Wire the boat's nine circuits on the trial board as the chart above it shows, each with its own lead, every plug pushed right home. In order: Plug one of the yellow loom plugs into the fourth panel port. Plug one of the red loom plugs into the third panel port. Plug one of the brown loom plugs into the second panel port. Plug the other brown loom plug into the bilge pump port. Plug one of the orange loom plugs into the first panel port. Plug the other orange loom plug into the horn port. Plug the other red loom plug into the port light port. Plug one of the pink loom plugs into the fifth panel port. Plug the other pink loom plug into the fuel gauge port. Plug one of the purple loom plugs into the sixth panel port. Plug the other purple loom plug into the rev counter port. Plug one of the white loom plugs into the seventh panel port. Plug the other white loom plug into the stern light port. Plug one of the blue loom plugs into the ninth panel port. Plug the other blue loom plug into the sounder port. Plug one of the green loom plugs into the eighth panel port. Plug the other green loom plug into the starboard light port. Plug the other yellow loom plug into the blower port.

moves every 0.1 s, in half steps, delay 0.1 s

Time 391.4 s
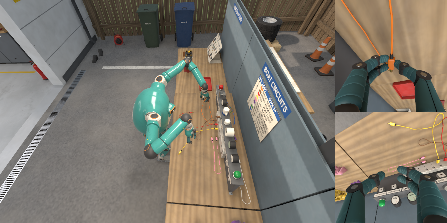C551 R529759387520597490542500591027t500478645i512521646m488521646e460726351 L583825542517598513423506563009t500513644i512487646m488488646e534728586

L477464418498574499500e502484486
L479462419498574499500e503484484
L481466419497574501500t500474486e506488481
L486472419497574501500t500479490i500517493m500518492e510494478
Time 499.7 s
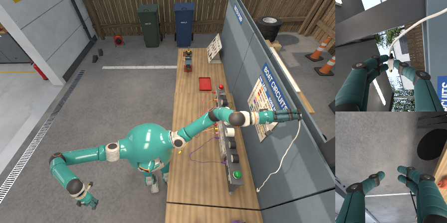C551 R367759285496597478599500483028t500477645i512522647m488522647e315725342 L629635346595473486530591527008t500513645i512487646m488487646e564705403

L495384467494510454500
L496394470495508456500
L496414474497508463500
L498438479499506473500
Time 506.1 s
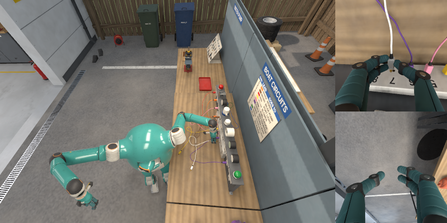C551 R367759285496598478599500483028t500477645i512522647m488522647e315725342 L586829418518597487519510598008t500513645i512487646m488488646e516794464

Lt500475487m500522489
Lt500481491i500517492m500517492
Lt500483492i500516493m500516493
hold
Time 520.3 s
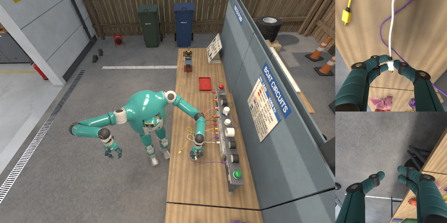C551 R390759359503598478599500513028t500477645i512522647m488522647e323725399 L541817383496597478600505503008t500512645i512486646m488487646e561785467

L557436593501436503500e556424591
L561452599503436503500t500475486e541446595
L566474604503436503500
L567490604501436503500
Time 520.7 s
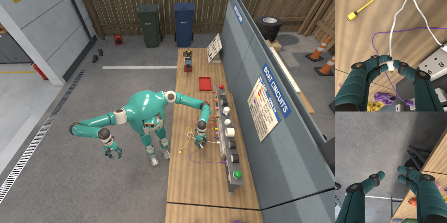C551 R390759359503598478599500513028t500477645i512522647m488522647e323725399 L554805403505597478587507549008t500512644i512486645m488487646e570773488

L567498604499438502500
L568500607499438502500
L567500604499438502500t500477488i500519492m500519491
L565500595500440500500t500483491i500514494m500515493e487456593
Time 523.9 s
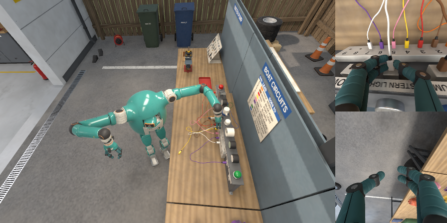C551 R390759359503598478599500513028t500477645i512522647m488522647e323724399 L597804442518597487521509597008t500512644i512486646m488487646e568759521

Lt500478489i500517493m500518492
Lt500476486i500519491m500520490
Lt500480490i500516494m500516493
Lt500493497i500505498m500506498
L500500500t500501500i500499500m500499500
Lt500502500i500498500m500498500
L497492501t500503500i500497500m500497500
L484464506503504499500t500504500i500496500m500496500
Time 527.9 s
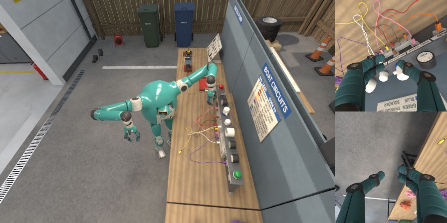C551 R418759391503597478599500513028t500477645i512522647m488522647e351725430 L583761477517597484567500574028t500523646i512479646m488478646e588725556

hold
hold
hold
hold
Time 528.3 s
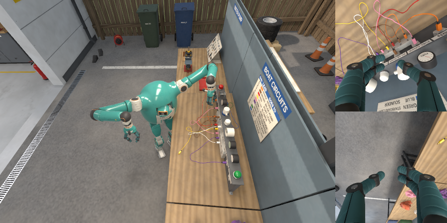C551 R418759391503598478599500513028t500477645i512522647m488522647e351725430 L583761477517597485567500574028t500523646i512479646m488478646e588725556

hold
L519496522497478501500
L536492542495458502500
L543496545495452502500e524578500
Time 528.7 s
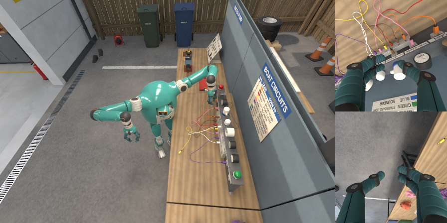C551 R418759391503598478599500513028t500477645i512522647m488522647e351725430 L586760481518597485556502583027t500523646i512478646m488478646e593736555

L540498542497456503500e503538517
L534498541497458501500e493516530
L534498541497458501500e487504538
L539502541497456501500e483496543
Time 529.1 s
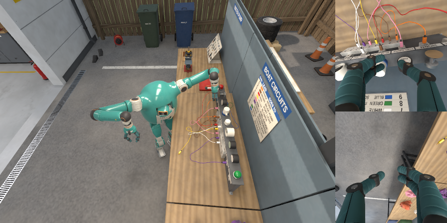C551 R418759391503597478599500513028t500477645i512522647m488522647e351725430 L594760491521597489526506596027t500523646i512478646m488478646e592741560

L539502541495456502500e482496540
L539500541496456500500e483496538
L546502549496448500500e482500540
L556502560493436501500e478498545
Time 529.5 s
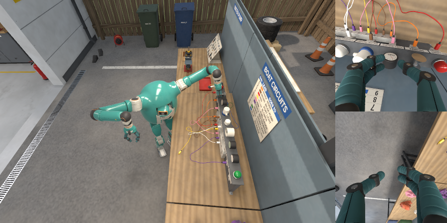C551 R418759391503598478599500513028t500477645i512522647m488522647e351725430 L604760501523597493490509599027t500523646i512478646m488478646e588741569

L565502570491428500500e476502549
L567502576493424497500e476498544
L569502577494422495500e477496538
L571502577494420495500e480496530
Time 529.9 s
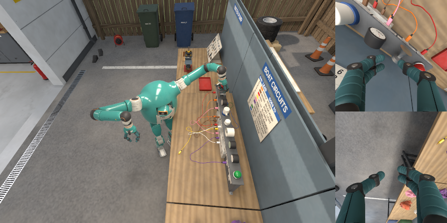C551 R418759391503598478599500513028t500477645i512522647m488522647e351725430 L618760518526597501439515578027t500523646i512479646m488478646e583741578

L571502576492420494500e486498522
L573500576492422492500e488496517
L579504574495424491500
L583508565497428492500
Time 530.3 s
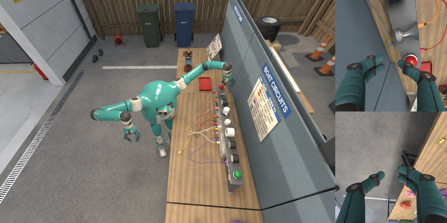C551 R418759391503598478599500513028t500477645i512522647m488522647e351725430 L634761536526596512407521529027t500523646i512478646m488478646e581740581

L580510542497442492500
L571516516500464496500
L551514499502484496500
L524506495
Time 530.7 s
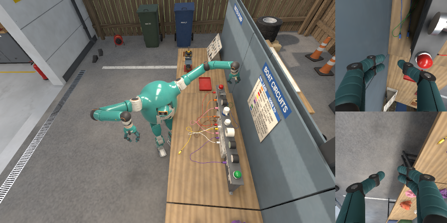C551 R418759391503598478599500513028t500477645i512522647m488522647e351725430 L648764542524595519403524499027t500523646i512478646m488478646e584737576

hold
hold
hold
hold
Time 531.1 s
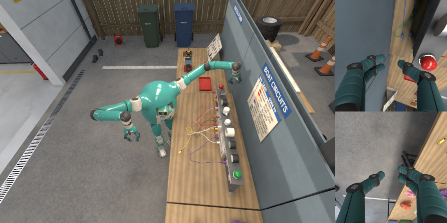C551 R418759391503598478599500513028t500477645i512522647m488522647e351725430 L649764542525595519403525500027t500523646i512478646m488478646e584737576

L501502498e497490501
Le494488504
hold
hold
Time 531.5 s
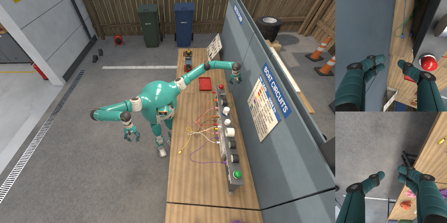C551 R418759391503598478599500513028t500477645i512522647m488522647e351725430 L649764542525595519403525500027t500523646i512479646m488478646e583736576

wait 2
L499500497499500502500
L498502495499502502500
L499506488
L498508484499504502500
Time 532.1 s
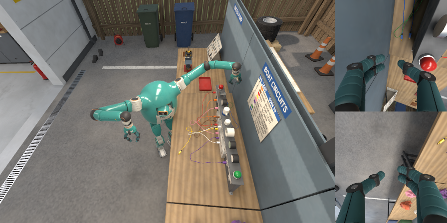C551 R418759391503598478599500513028t500477645i512522647m488522647e351725430 L649764541524595518403525501027t500523646i512479646m488478646e583736576

L499510478501506503500e507506490
L498512471501508503500e511508485
L496514465500508504500e510506483
L495516463500510504500e511504481
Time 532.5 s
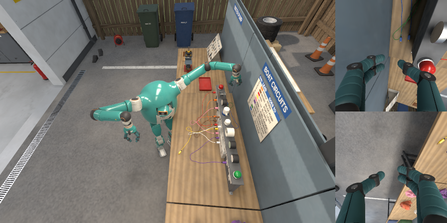C551 R418759391503597478599500513028t500477645i512522647m488522647e351725430 L648767535523596518403523505027t500523646i512479646m488478646e585736573

L493514457501510503500e512502479
L492510455501512503500e512500477
L491512452503512503500e511498474
L490510449503512503500e510494472
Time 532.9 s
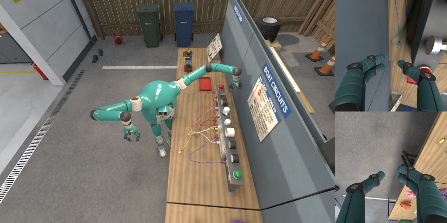C551 R418759391503597478599500513028t500477645i512522647m488522647e351725430 L647770526522596517403520514027t500523646i512478646m488478646e588737568

L487506450503512503500e510494472
L487500450504512502500e509492471
L486496452504514500500e506484472
L486494457504512500500e506484472
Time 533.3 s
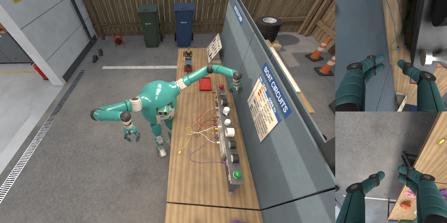C551 R418759391503598478599500513028t500477645i512522647m488522647e351725430 L644771515522596518404518523027t500523646i512478646m488478646e590734561

L487488459504510500500e503480473
L488486464505510498500
L489480471506508496500
L488478477506506496500
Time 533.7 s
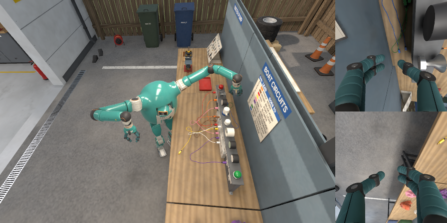C551 R418759391503598478599500513028t500477645i512522647m488522647e351725430 L642768506524595520407517532027t500523646i512479646m488478646e590729555

L490474487506504496500e492470488
L492470494505502494500e495478491
L495466502505500494500e495488496
L495468511504498495500e499498497
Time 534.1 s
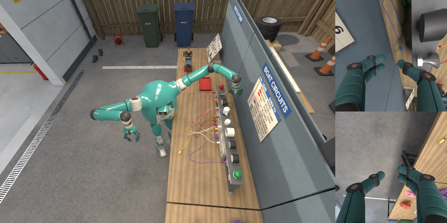C551 R418759391503597478599500513028t500477645i512522647m488522647e351724430 L640762504529593523408520535027t500523646i512479646m488478646e589725553

L496464518502496495500e502504505
L498466525502494495500e502510510
L498468534502492496500e504516511
L499470541500490496500e437400524
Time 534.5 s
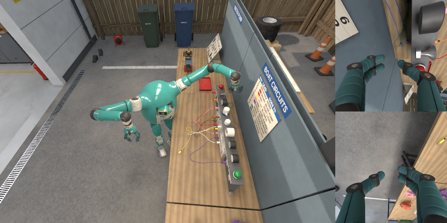C551 R418759391503598478599500513028t500477645i512522647m488522647e351725430 L639754508531591526408522532027t500523646i512479646m488478646e589727555

L499474546499488497500
L499464576495480496500
L501456616490470498500e414406576
L502466643484466502500e420432587
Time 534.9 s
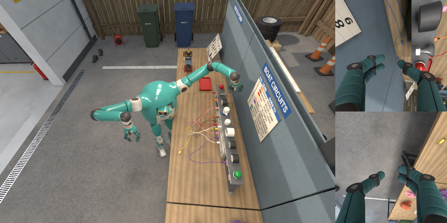C551 R418759391503598478599500513028t500477645i512522647m488522647e351725430 L638751506534590529409523535027t500523646i512478646m488478646e583715555

L499480644482464505500e430458589
L496494627484468506500e444482578
L494500593487476505500e461496559
L492508558493486506500e478506534
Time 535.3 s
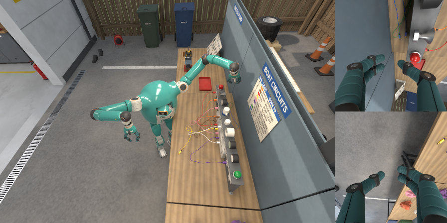C551 R418759391503598478599500513028t500477645i512522647m488522647e351725430 L637747528528593526404525515027t500523646i512479646m488478646e572710569

L494506543495490506500e484506526
L494508539493490506500e487506525
L493508536494490504500e487508525
L492510532494492504500e489508519
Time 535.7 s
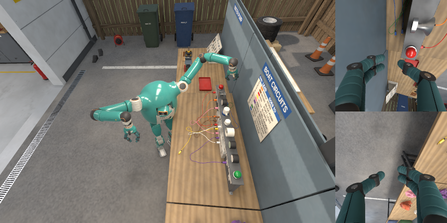C551 R418759391503597478599500513028t500477645i512522647m488522647e351725430 L636748537522595522403521506027t500523646i512479646m488478646e569711574

L495512526496494505500e491508516
L496510520497494503500e492506514
L495508515497496503500e495506511
L498506510
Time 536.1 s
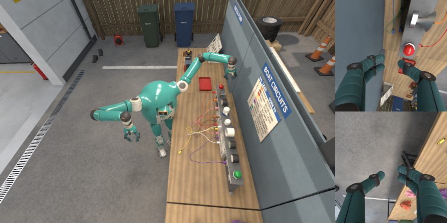C551 R418759391503598478599500513028t500477645i512522647m488522647e351725430 L634751542519596520402519501027t500523646i512479646m488478646e567713578

hold
L499500502500498500500
hold
L500500500500500500500
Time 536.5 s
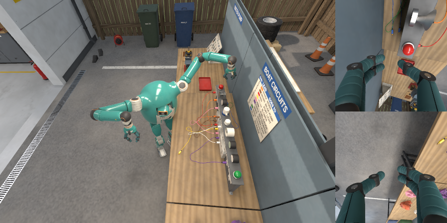C551 R418759391503598478599500513028t500477645i512522647m488522647e351725430 L634751543518596520402519500027t500523646i512479646m488478646e566713578

hold
L507506499
L532526497500500496500
L557552495499500493500
L569580491
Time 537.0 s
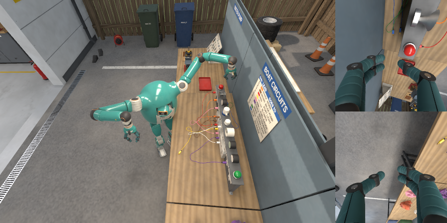C551 R418759391503598478599500513028t500477645i512522647m488522647e351725430 L638755543520596519402520500027t500523646i512479646m488478646e569714576

L569600491499502502500
L553616495500502511500
L534622498502500516500
L521624498502500516500
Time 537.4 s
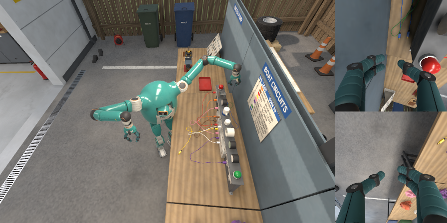C551 R418759391503598478599500513028t500477645i512522647m488522647e351725430 L651778541515597519401516500027t500523646i512479646m488478646e579720569

L510620498502500516500
L500616500501500513500
L497616501500500509500
L497608501501500507500
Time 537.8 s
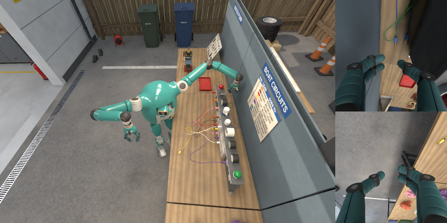C551 R418759391503598478599500513028t500477645i512522647m488522647e351725430 L652804541504598520400504501027t500523646i512479646m488478646e586727563

L496602500499500506500
L498594499
L500582500500500500500
L500566500
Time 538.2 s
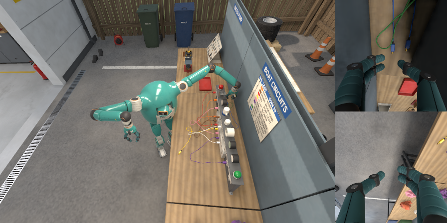C551 R418759391503598478599500513028t500477645i512522647m488522647e351725430 L651826541500598521400500501027t500523646i512479646m488478646e591734558

L498546499
L498522499
L499506502
hold
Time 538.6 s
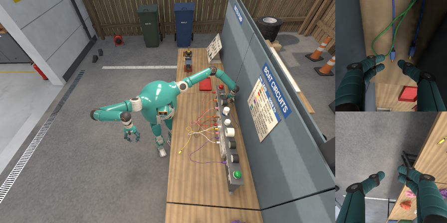C551 R418759391503598478599500513028t500477645i512522647m488522647e351725430 L651834541501598521400501500027t500523646i512479646m488478646e593737556

hold
L500510515509500500500t500496500i500504500m500504500
L499520532518500499500
L496524538522500499500t500497499i500501500m500501500
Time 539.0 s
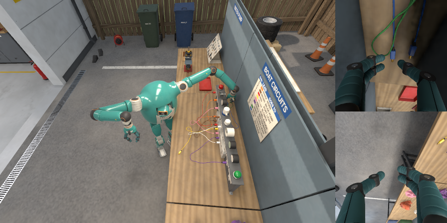C551 R418759391503598478599500513028t500477645i512522647m488522647e351725430 L651835544501597525400501501024t500521646i512480646m488479646e593738556

L496524538522500499500t500488496i500507498m500508498
L497528531518500499500t500496499i500502500m500503500
L498528519511500500500t500491497i500507498m500508498
L501524503t500505502i500498501m500498501
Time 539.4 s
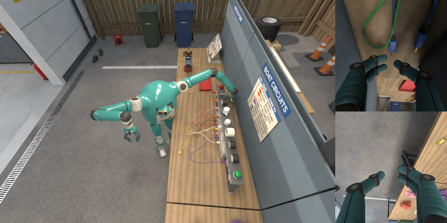C551 R418759391503598478599500513028t500477645i512522647m488522647e351725430 L650841552501592538400501501012t500513644i512484645m488485646e595742554

L501518494496502500500
L499510487491500500500
L500504480487500499500t500503501i500498501
L500504476485500500500
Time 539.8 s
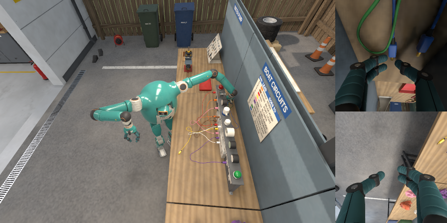C551 R418759391503597478599500513028t500477645i512522647m488522647e351725430 L650844550501594535400501501016t500518645i512484645m488483646e595743553

L500502476485500500500i500497501
L499502478487502501500i500497502
L500504480488502501500
L498504484490500502500
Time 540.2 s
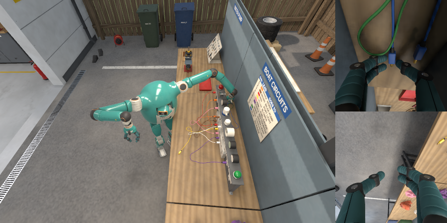C551 R418759391503598478599500513028t500477645i512522647m488522647e351725430 L650844545502597526400501501018t500518645i512483646m488483646e595741554

L499504487491500500500
L500506491i500497501
L499510497
hold
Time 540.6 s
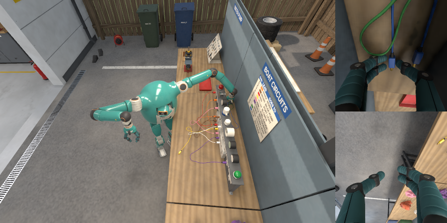C551 R418759391503598478599500513028t500477645i512522647m488522647e351725430 L651844543502598521400502501018t500518645i512483646m488483646e594741555

hold
Li500496502
hold
L497508497
L499504493
L498500490i500496503
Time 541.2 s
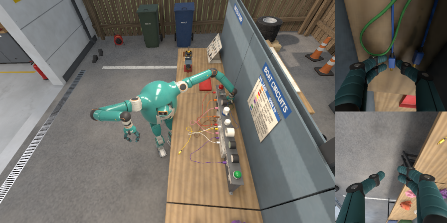C551 R418759391503598478599500513028t500477645i512522647m488522647e351725430 L650844543502598521400502501018t500518645i512483646m488483646e594741555

L500504491
L500508496
hold
hold
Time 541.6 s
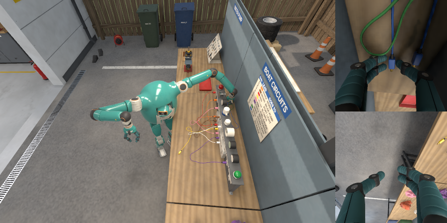C551 R418759391503598478599500513028t500477645i512522647m488522647e351725430 L651844542502598521400502501018t500518645i512483647m488483646e594741555

Li500496501
hold
Lt500496500i500503501m500504500
Lt500495500i500505500
Lt500495500i500505500m500505500
Li500506500m500505500
